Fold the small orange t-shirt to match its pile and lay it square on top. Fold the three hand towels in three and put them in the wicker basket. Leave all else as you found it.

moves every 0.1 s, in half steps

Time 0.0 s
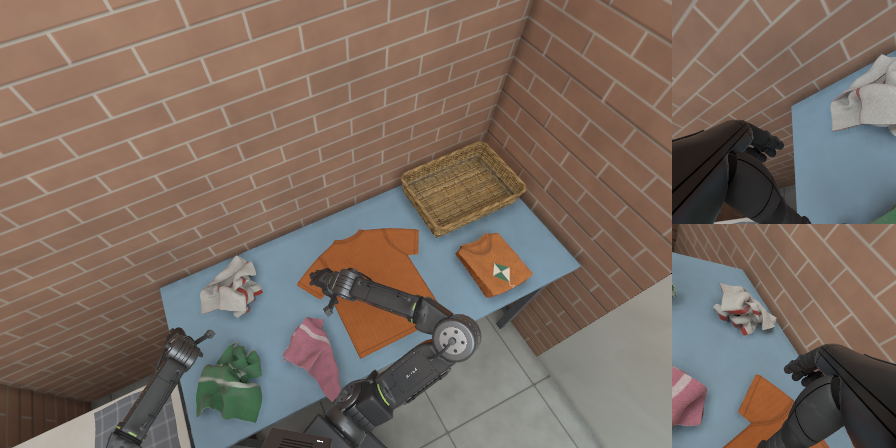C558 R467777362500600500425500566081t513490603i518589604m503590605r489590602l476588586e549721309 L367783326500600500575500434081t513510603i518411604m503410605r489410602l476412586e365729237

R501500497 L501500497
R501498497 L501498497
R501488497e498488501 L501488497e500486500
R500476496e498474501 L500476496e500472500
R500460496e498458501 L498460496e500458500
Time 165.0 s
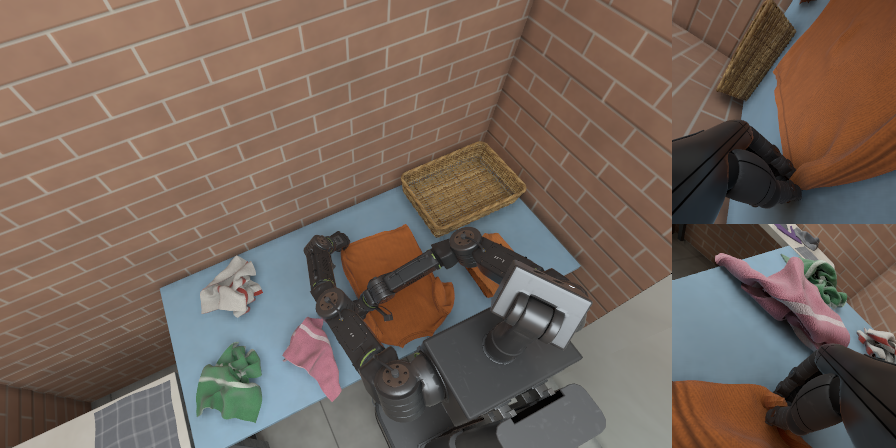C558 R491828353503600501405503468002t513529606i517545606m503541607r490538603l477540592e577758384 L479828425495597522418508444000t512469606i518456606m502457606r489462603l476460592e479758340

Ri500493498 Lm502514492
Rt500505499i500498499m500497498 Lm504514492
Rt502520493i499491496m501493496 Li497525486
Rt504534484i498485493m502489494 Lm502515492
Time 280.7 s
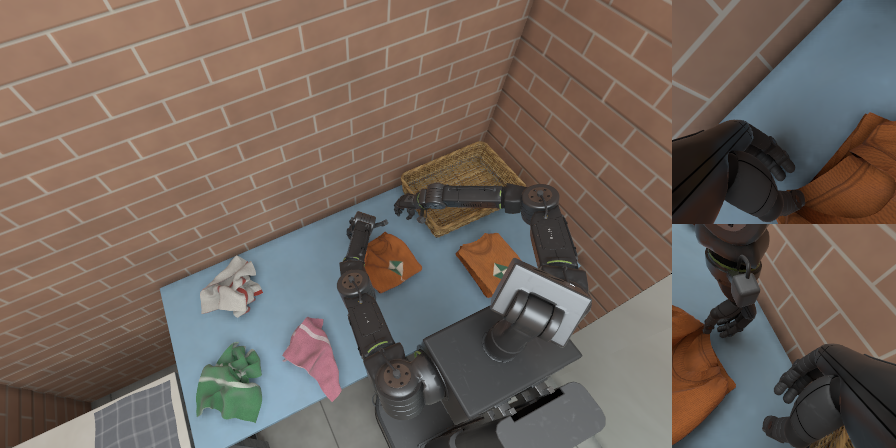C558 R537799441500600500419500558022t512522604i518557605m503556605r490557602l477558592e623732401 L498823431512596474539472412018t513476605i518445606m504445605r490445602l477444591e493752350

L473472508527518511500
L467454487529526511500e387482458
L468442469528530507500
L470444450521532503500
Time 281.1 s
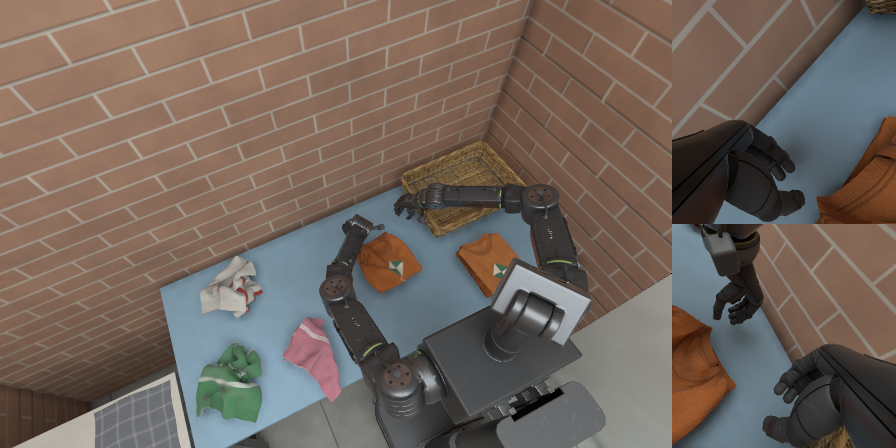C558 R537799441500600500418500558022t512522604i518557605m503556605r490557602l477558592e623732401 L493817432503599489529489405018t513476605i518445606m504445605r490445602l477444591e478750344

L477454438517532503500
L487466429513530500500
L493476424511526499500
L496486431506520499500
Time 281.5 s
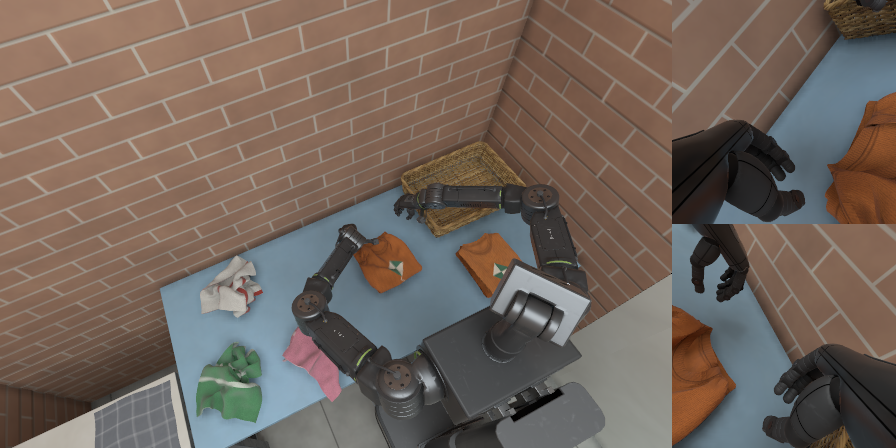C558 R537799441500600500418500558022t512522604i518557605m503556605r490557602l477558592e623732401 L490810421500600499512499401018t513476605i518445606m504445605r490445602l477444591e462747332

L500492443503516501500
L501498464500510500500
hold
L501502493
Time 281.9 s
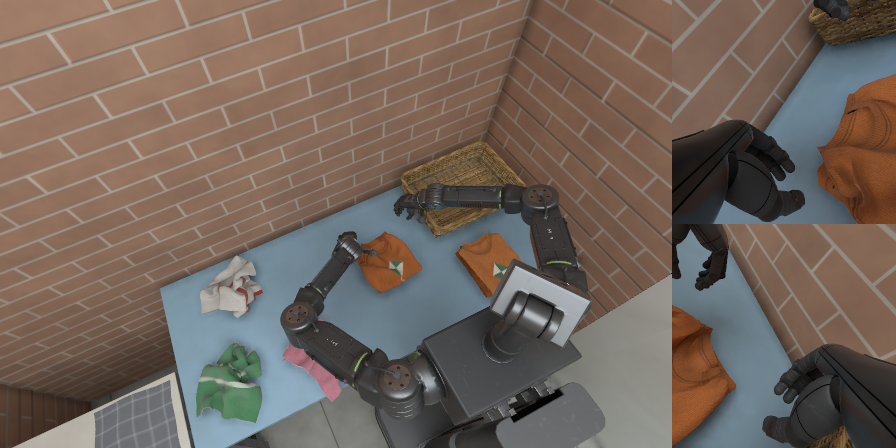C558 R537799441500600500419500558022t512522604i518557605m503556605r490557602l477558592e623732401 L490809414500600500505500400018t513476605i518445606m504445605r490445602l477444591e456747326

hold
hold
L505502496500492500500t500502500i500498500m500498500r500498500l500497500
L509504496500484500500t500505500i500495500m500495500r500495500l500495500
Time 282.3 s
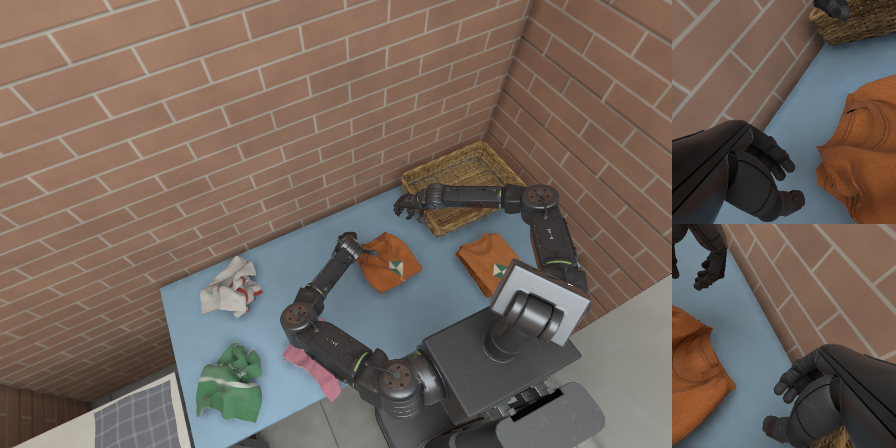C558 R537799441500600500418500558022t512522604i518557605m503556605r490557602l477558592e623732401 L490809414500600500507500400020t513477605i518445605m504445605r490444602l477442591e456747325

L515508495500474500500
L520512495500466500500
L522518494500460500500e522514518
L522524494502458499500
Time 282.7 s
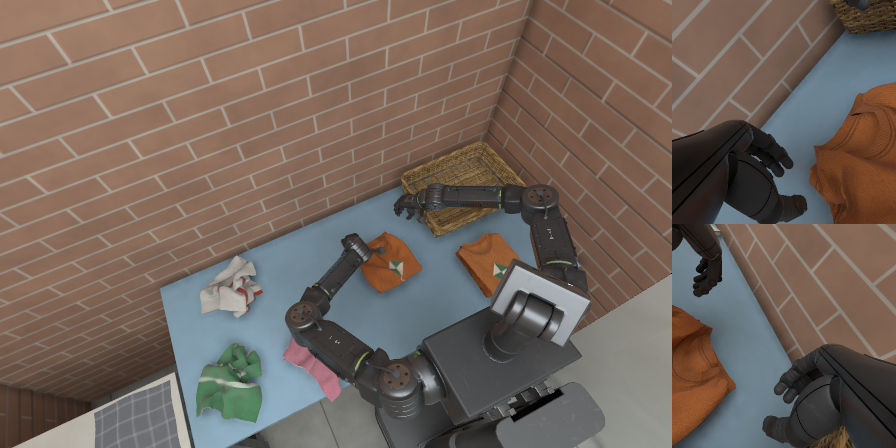C558 R537799441500600500419500558022t512522604i518557605m503556605r490557602l477558592e623732401 L493811413500600500526500404028t512481605i518441606m504441605r490440602l477439591e459750327

L520530495500458500500
L515536495500458500500
L514542496500460500500
L511544495501464502500
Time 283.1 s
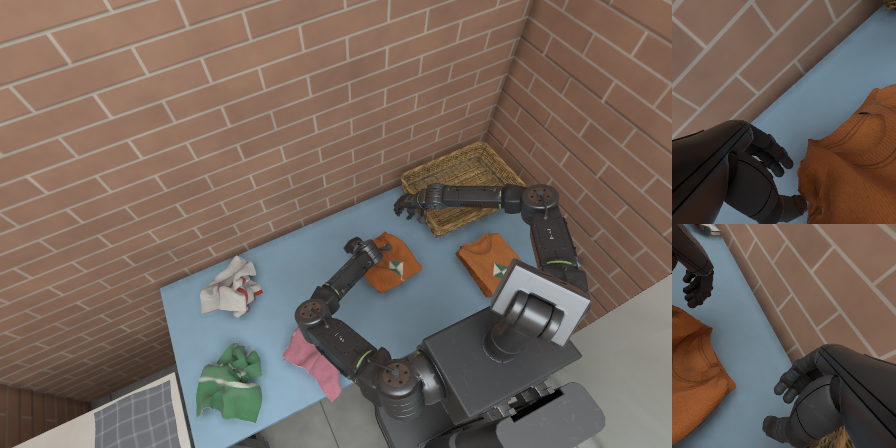C558 R537799441500600500419500558022t512522604i518557605m503556605r490557602l477558592e623732401 L496817413501600500549499413028t512481605i518441606m504440605r490440602l477439591e464755330

L509542496501472502500
L505534496501478502500
L503524496
L501512497500494500500
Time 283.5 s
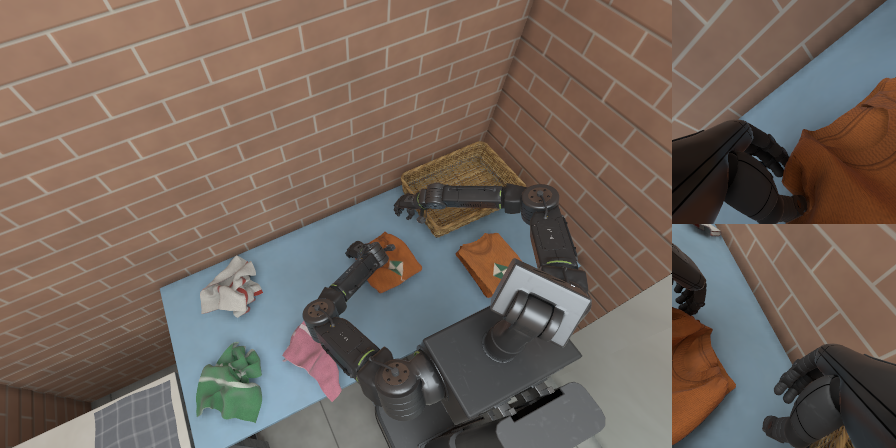C558 R537799441500600500419500558022t512522604i518557605m503556605r490557602l477558592e623732401 L497822413500600500559500419028t512481605i518441606m504440605r490440602l477439591e469759332

L501504497
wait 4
L500502500
hold
hold
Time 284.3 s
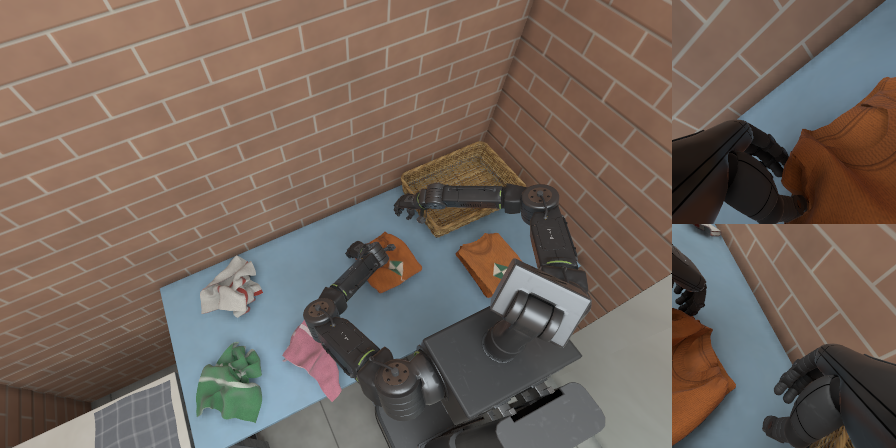C558 R537799441500600500419500558022t512522604i518557605m503556605r490557602l477558592e623732401 L497822413500600500560500420028t512481605i518441606m504440605r490440602l477439591e470759332

hold
Lt500496500i500504500m500503500r500503500l500503500
Lt500494500i500506500m500505500r500506500l500505500
Lt500494500m500505500l500505500
Lt500495500i500506500m500506500r500506500l500505500
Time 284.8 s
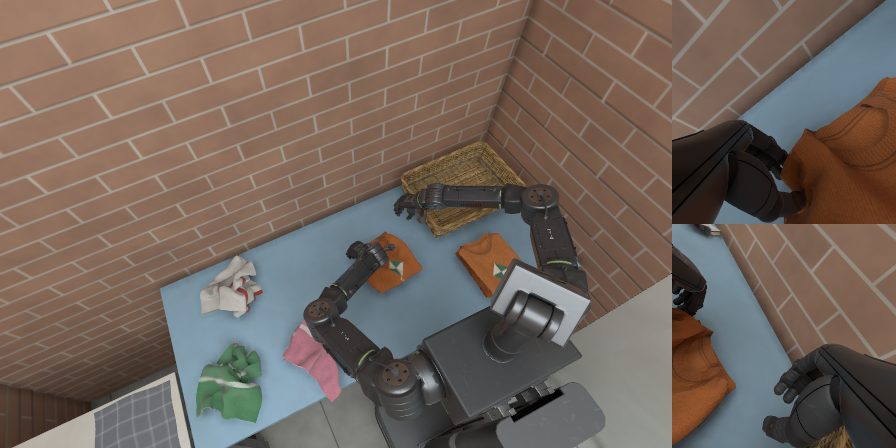C558 R537799441500600500419500558022t512522604i518557605m503556605r490557602l477558592e623732401 L497822413500600500559500420019t513476605i518445606m504445606r490445602l477443591e470759332

Lt500495500i500506500m500506500r500506500l500505500
Lt500495500i500506500m500506500r500506500l500505500
Lt500495500i500506500m500506500r500506500l500505500
Lt500495500i500506500m500506500r500506500l500505500
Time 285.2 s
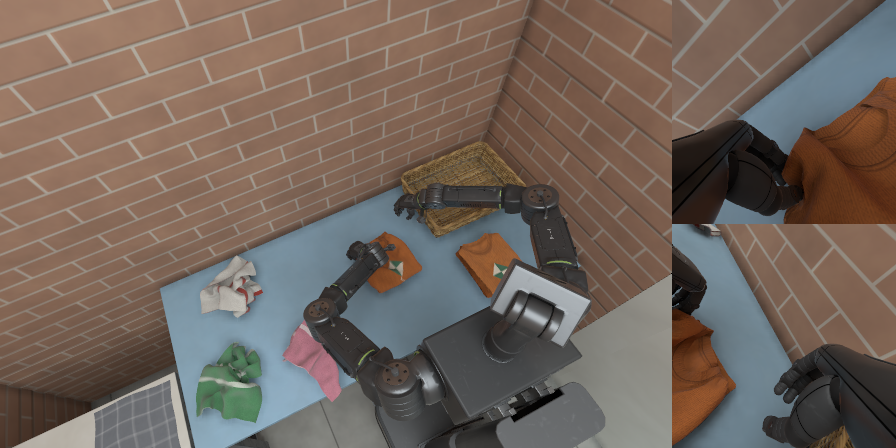C558 R537799441500600500419500558022t512522604i518557605m503556605r490557602l477558592e623732401 L497823413500600500560500420007t513471605i518452606m504452606r490451603l476449592e470759332

Lt500495500i500507500m500506500r500506500l500505500
Lt500494500i500507499m500506500r500506499l501505500
Lt500494500i500507498m500506500r500506499l501505500
Lt500492499m500505499r500505500l500505500
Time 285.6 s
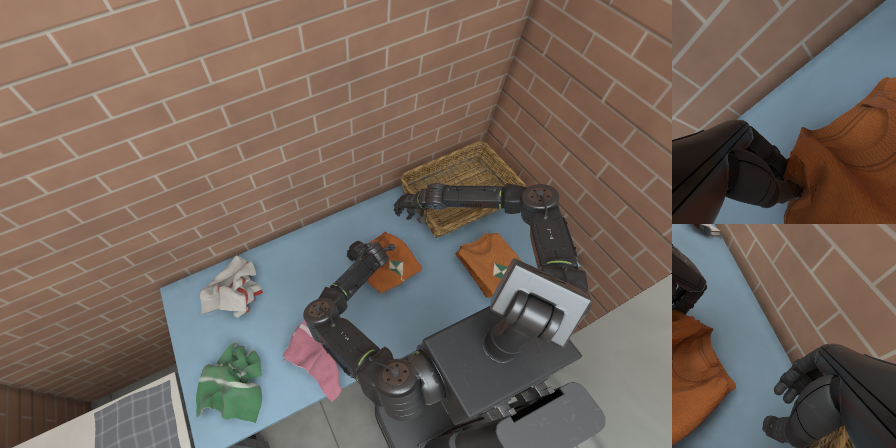C558 R537799441500600500419500558022t512522604i518557605m503556605r490557602l477558592e623732401 L497822413500600500560500420000t512469606i519456606m504459606r490459602l477455592e470759332

Lt501491498i499504498m500502499l500505500
Lt501486496i498508497m500504498
Lt502479492i498512495m500505497
Lt503475490i498514494m501506497
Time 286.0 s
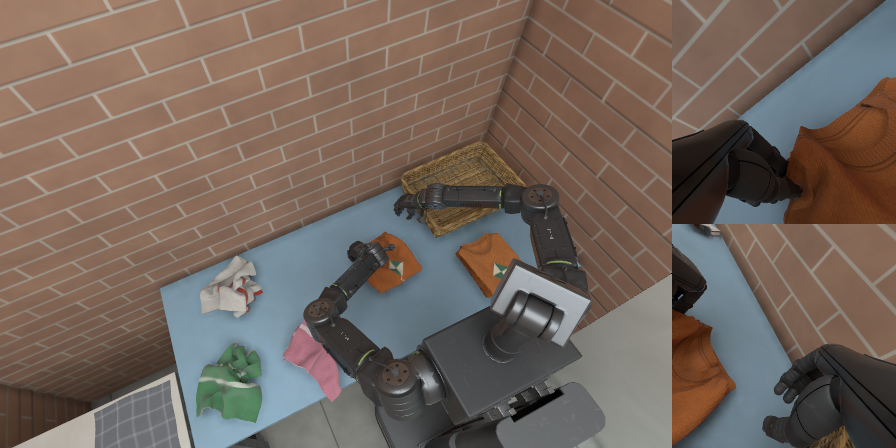C558 R537799441500600500419500558022t512522604i518557605m503556605r490557602l477558592e623732401 L497822413500600500560500420000t511468606i519457606m503461605r490462603l477460592e470759332

hold
hold
Lm500505497
hold
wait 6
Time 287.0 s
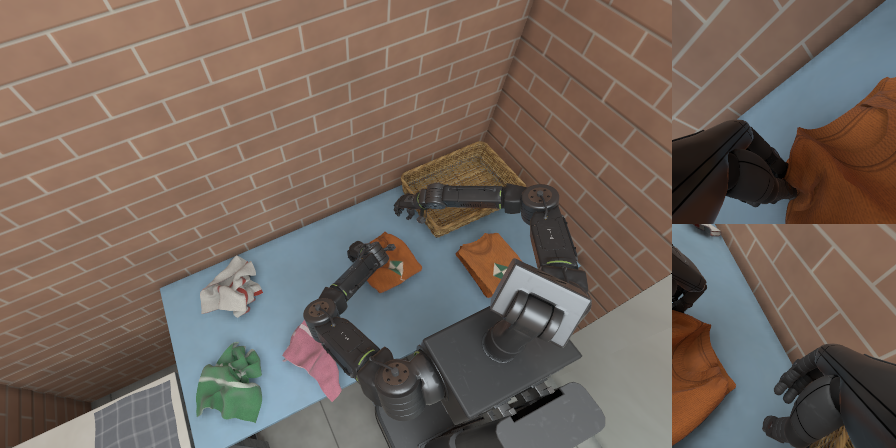C558 R537799441500600500419500558022t512522604i518557605m503556605r490557602l477558592e623732401 L497822413500600500559500420000t508466605i516457605m504461605r490462602l477460592e470759332

L493494510494506496500
L486488522488512493500
L482488533484516490500
L481496535483518488500
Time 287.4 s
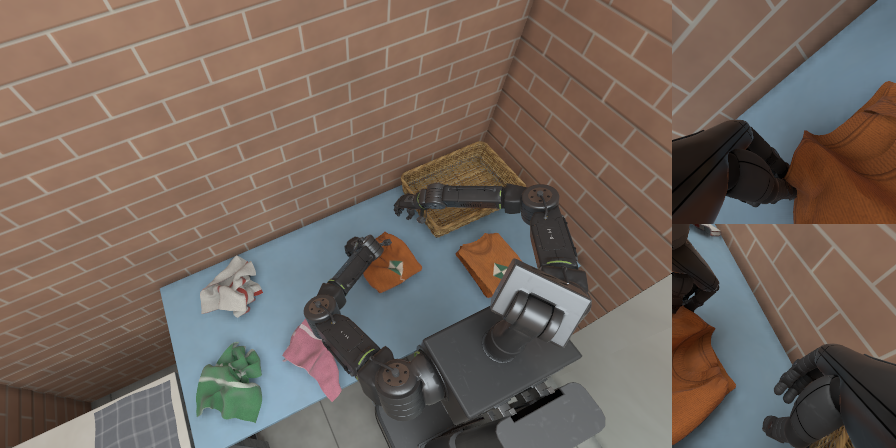C558 R537799441500600500419500558022t512522604i518557605m503556605r490557602l477558592e623732401 L495821416504600493554492416000t508467605i516457605m504461605r490462602l477460592e470757334

L483510534481520487500
L483518530481520489500
L488516521487514491500
hold
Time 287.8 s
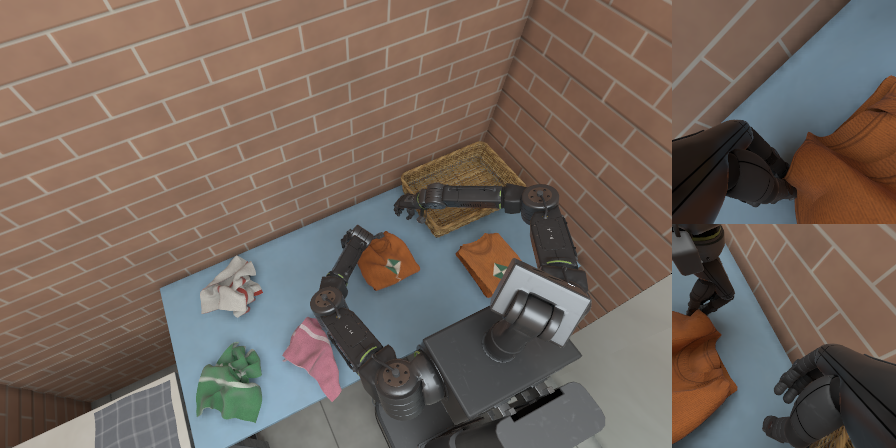C558 R537799441500600500419500558022t512522604i518557605m503556605r490557602l477558592e623732401 L493823421509598482544479413000t508467605i516457605m504461605r490462602l477460592e475756339

hold
hold
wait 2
Lt506484495i501508497m500500499r499496500l499497501
Lt505498498i502496501m499493500r499489500l499492501
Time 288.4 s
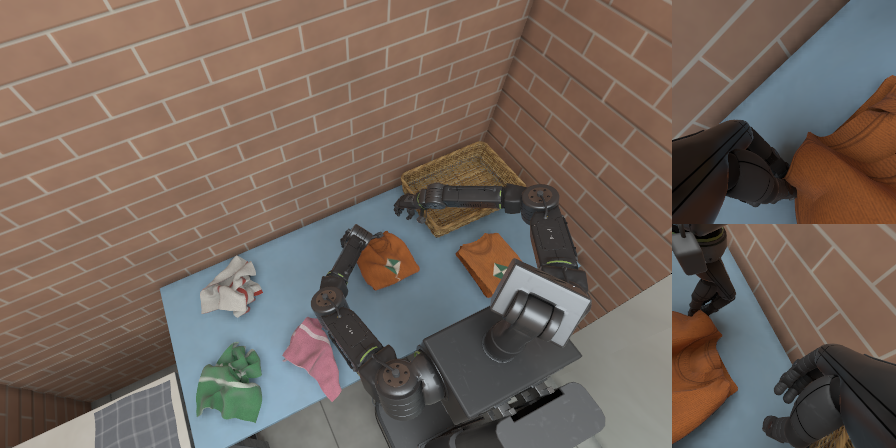C558 R537799441500600500419500558022t512522604i518557605m503556605r490557602l477558592e623732401 L492823421510598482544479413000t508467605i516457606m504461605r490461602l477459592e475756339

Lt504507499i501493499m499486500r500487500l500486500
Lt504509499i500487500m500487500r500491500l500489500
Lt503510499i500486499r501493500
Lt501505500i500493500l501496500
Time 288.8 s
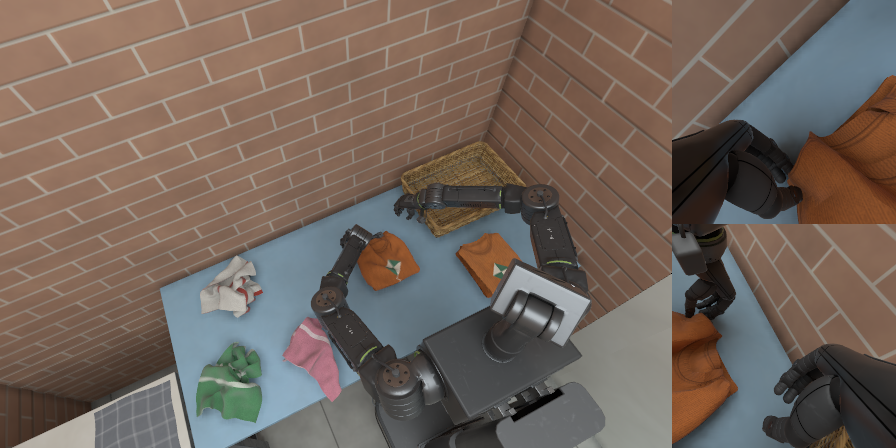C558 R537799441500600500418500558022t512522604i518557605m503556605r490557602l477558592e623732401 L492823421510598482544479413015t513474604i517447605m503447605r489449602l476447592e475756339

Lt500501500i500499500
Li500503500
hold
hold
R494506496499500498500t500494500i500506500m500506500r500506500l500506500 L496496502501504502500
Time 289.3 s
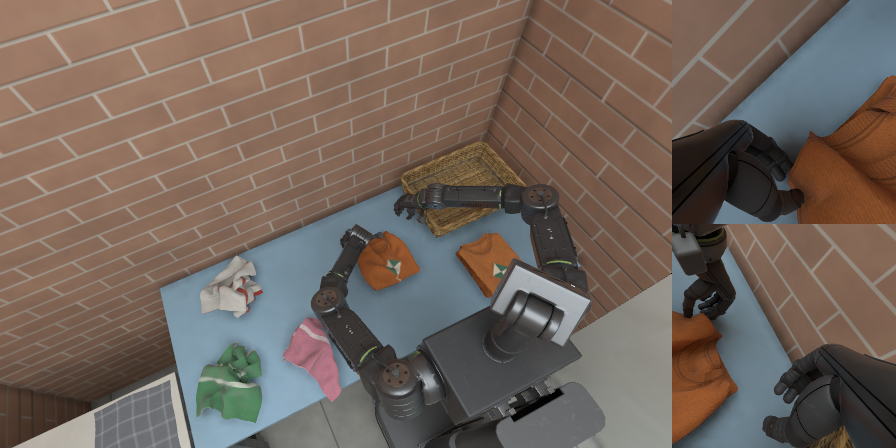C558 R537799441500600500418500558022t512522604i518557605m503556605r490557602l477558592e623732401 L492823421510598482544479413016t513475604i517446605m504446605r490446602l477444592e475756339

R488510493498500496500t500492500i500508500m500508500r500508500l500508500 L493492508504508503500
R484514490497500495500e473496504 L488490512506510504500
R484514490497500495500l500504500 L488490512506510504500
L491492509504508503500
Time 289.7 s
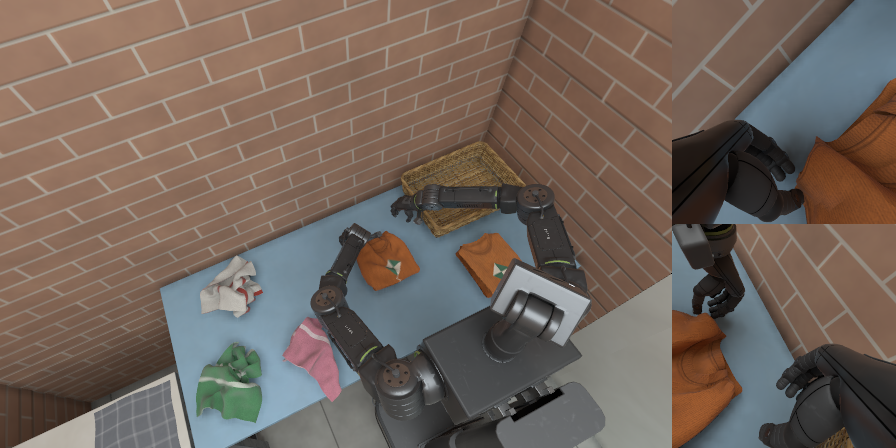C558 R535800441502600498419503558037t512515604i518564605m503564605r490565602l477566592e620732401 L491822423507598483540482410016t513475604i517446605m504446605r490446602l477444592e475755339

R493504494
hold
hold
hold
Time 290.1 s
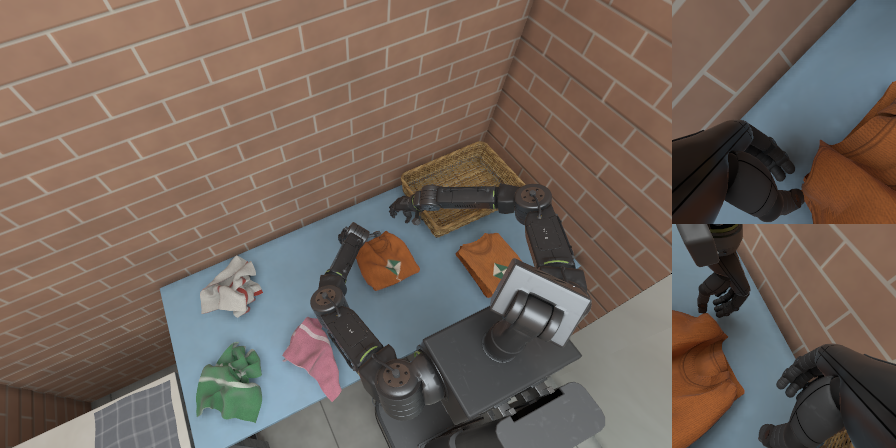C558 R534801440503600498419504558038t512514604i518565605m503564605r490565602l477567592e618732401 L490821424506598484538483409016t513475604i517446605m504446605r490446602l477444592e475754339

R492510493499500498500 L501490497502506499500t500506500i500494500m500494500r500493500l500494500
R481520489498500496500 L503480496504512500500t500511500i500489500m500489500r500491500l500490500e484482499
R468534484495502494500 L505468496506520499500r500490500e475478494
R459542479494502492500 L505466496506528499500l500494499
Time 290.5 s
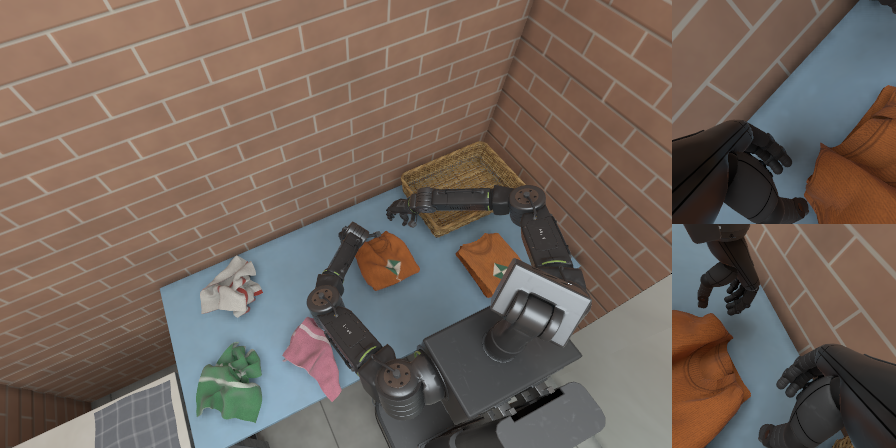C558 R531805439505600496419507558038t512514604i518565605m503564605r490565602l477567592e615734401 L491818424505599486531485406036t513485604i517437605m504436605r490437602l477435592e473752339

R459548479494502492500 L509472496504534500500
R464550479497502493500 L513484494503536501500
R470546483497504495500 L518496487500536500500
R475540485497504495500 L520504482500534500500
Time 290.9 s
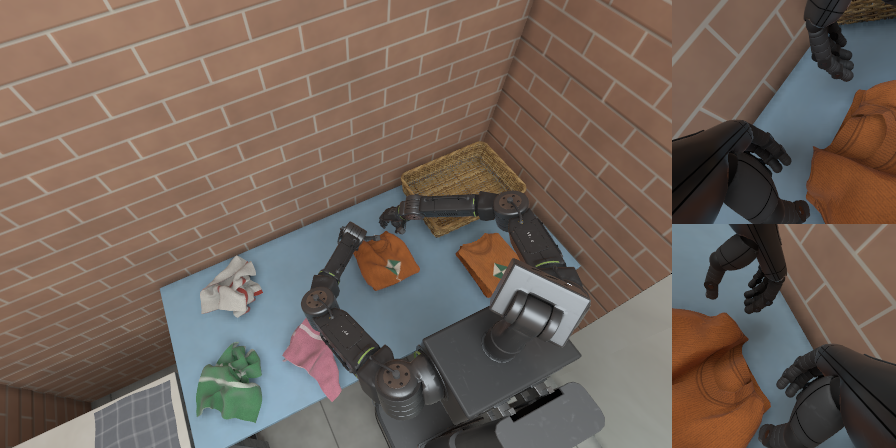C558 R525813436510599493420512559038t512514604i518565605m503564605r490565602l477567592e606738401 L493815423501599486511486402038t513486604i517436605m504435605r490435602l477433591e469751337

R483532488 L522510481500530500500
R489524492499502498500 L518512483500522500500
R495516494 L512510488500514500500
hold
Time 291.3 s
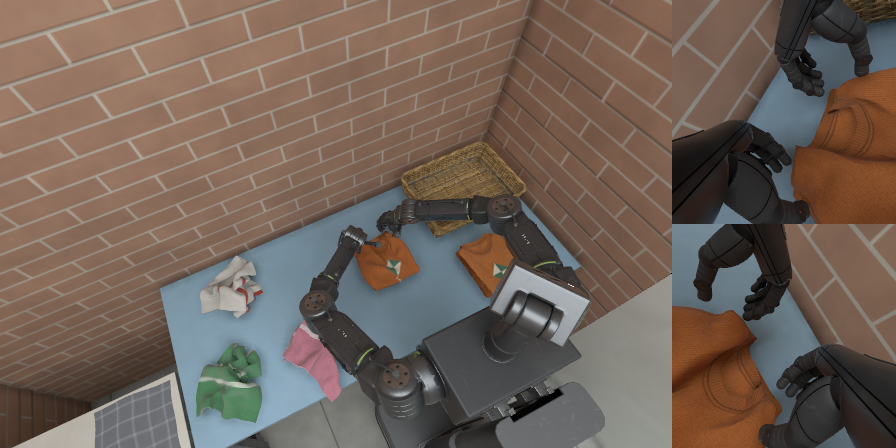C558 R523816435511599492421514560038t512514604i518565605m503564605r490565602l477567592e602741400 L495817421500599486498486401038t513486604i517436605m504435605r490435602l477433591e468752335

R499502498500500500500 L503502496
hold
R501500497
hold
R501504497 L498502501
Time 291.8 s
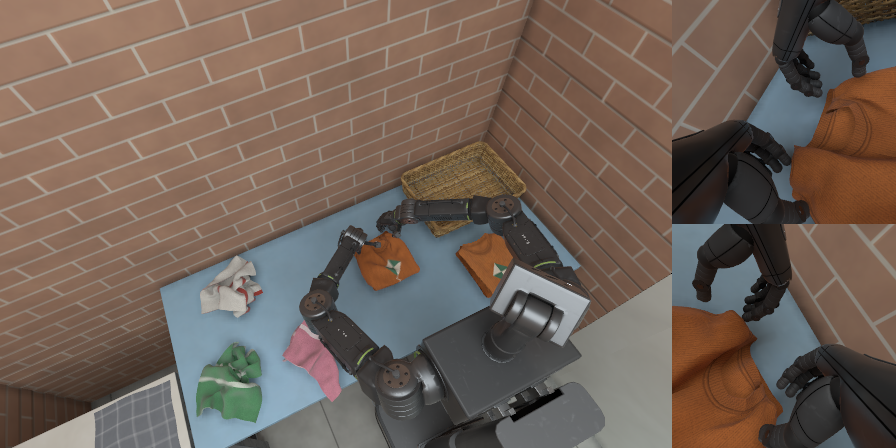C558 R523817435511599492421514560038t512514604i518565605m503564605r490565602l477567592e602741399 L495817421500599486498486401038t513486604i517436605m504435605r490435602l477433591e468752335

R501508497 L496506506
R499514498 L496514511
R500522500 L494522511
R500530500 L496530511
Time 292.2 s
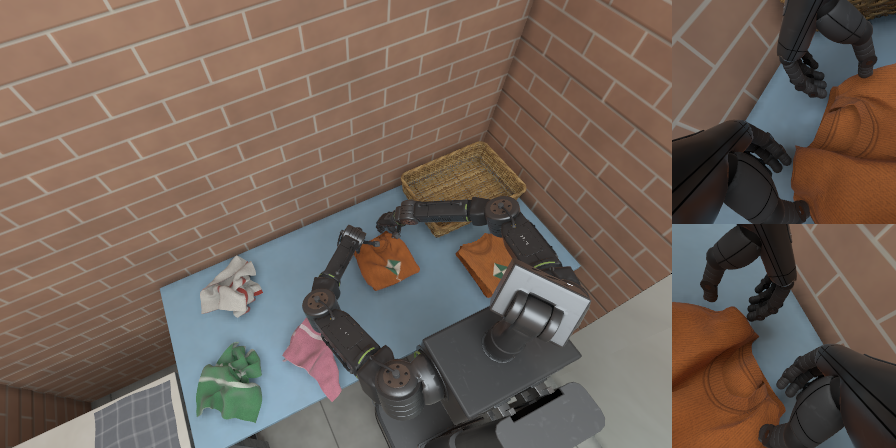C558 R523819435511599492421514560038t512514604i518565605m503564605r490565602l477567592e601742399 L495819423500599486498486401038t513486604i517436605m504435605r490435602l477433591e470753337

R501538497 L498536505500500500500
R503538496 L502538499
R503532496 L506534493
R502524495 L506526489
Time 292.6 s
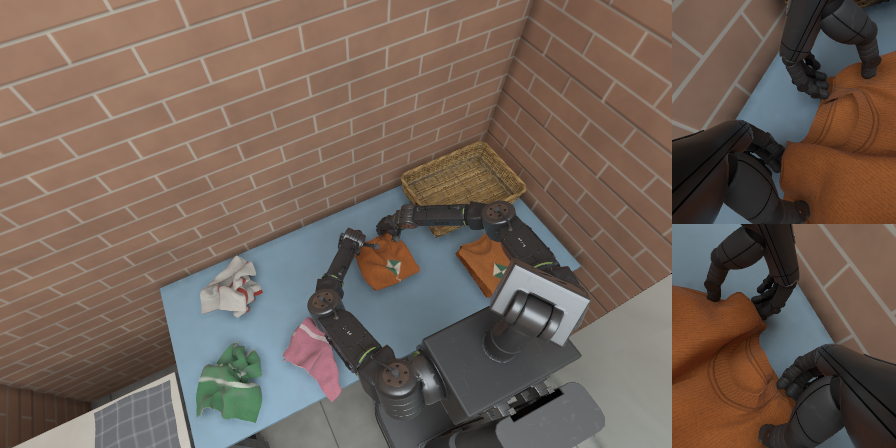C558 R523825435511599491421514560038t512514604i518565605m503564605r490565602l477567592e599746398 L495825423500599486498486401038t513486604i517436605m504435605r490435602l477433591e473755337

R502516495 L507518486
R502512495 L505510487
Re494494501
hold
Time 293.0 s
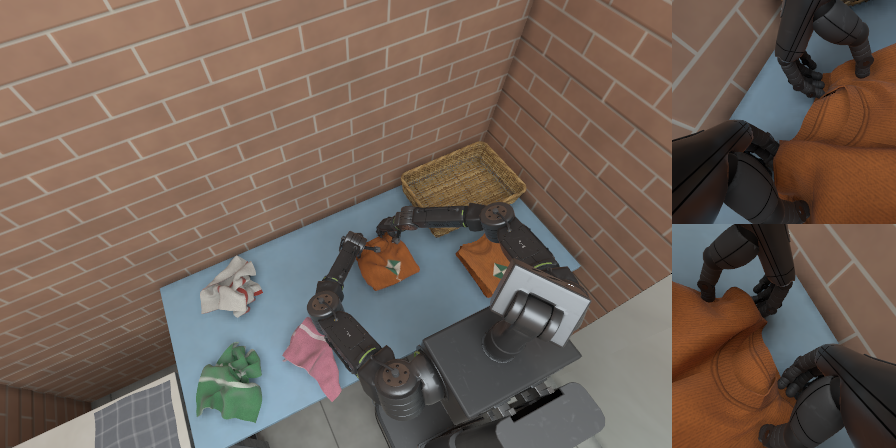C558 R523827434511599492421514560038t512514604i518565605m503564605r490565602l477567592e599747397 L495827421500599486498486401038t513486604i517435605m504435605r490435602l477433591e473757336

hold
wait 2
L501502497
Rt501499500 L501504497
R503504496m500501500 L501506497
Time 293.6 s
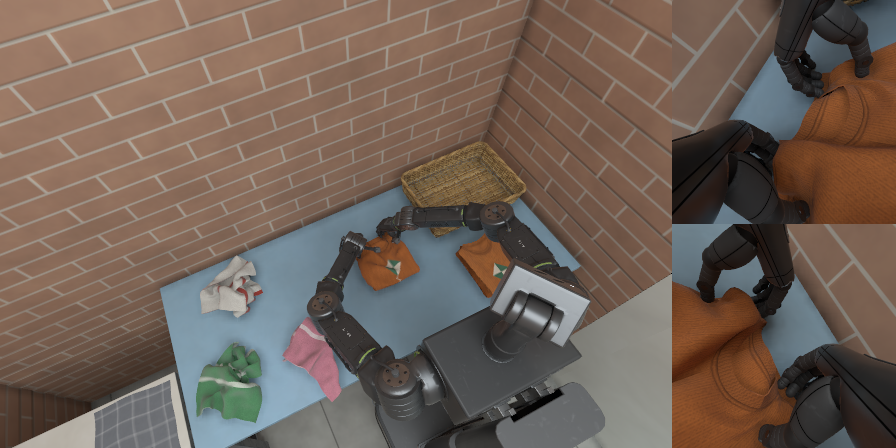C558 R523827434511599492421514560038t513514604i518565605m503564605r490565602l477567592e598746398 L495827421500599486498486401038t513486604i517435605m504435605r490435602l477433591e472757336

L501508497
R503506496 L501508497
L501508497
Rt500500501m500500501
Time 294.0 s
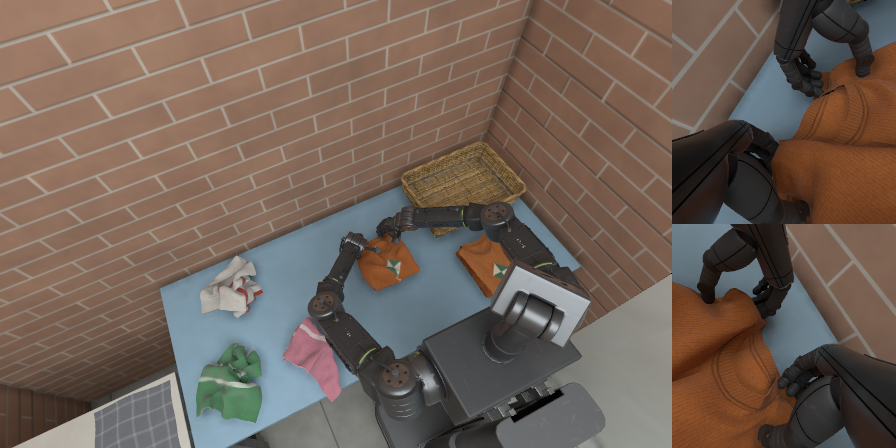C558 R523827434511599492421513560039t513514604i518565605m503565605r490565602l477567592e598746397 L496827421500599487498487401038t513486604i517436605m504435605r490435602l477433591e473757336

Ri500499500 L500508496i501500500
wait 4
Rt500500499
hold
R501506497499500498500t500505499i500497500m500497500r500497500l500497500 Lt500497500i500502500m500503500r500504500l500504500
R503506496498500496500t500505500i500495500m500495500r500495500l500495500 L502508495497500499500t500495500i500504500m500505500r500505500l500506500
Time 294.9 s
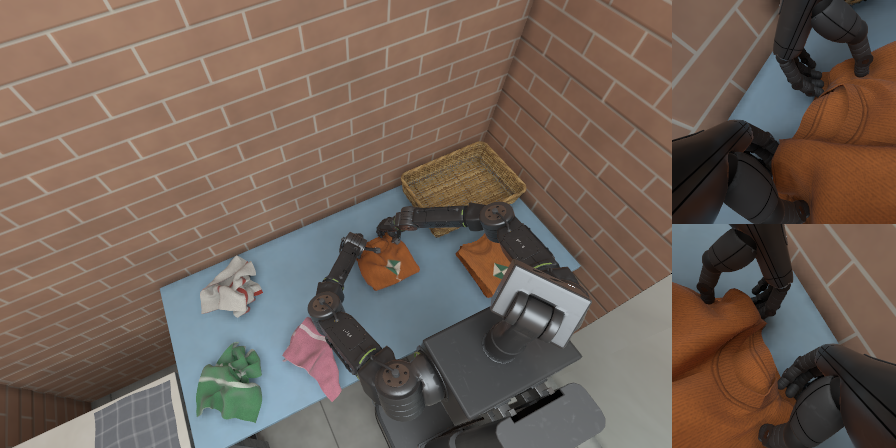C558 R523827434511599492421513560035t513516604i518564605m503563605r490564602l477565592e598746397 L495827421500599487498487401036t513485604i518436605m504436605r490437602l477435591e473757336

Rm500495500l500495500 L502508495496500500500r500505500l500506500
R505504496496500495500t500504500i500495500m500495500r500495500l500495500 L501506493494500501500t500496500i500504500m500505500r500506500l500506500
R505504496496500495500t500504500i500495500m500495500r500495500l500495500 L499506494494500501500t500496500i500503500m500505500r500506500l500505500
R505506496496500495500t500504500m500495500r500495500l500495500 L498508492494500501500i500503500m500505500r500506500l500505500
